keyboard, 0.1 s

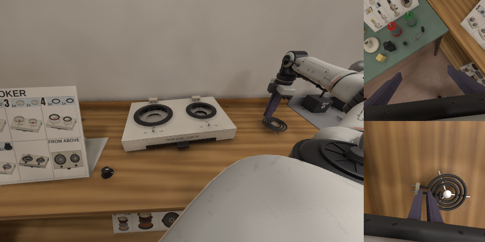R 432 382 552, -1 100 0, -16 0 -99, 11. L -534 112 -176, -36 93 10, 36 4 93, 128. Base. Head -48 37. Camera 427, 0 61 80, 100 0 0

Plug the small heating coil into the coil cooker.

R> a14 r1 w18 q1 z6
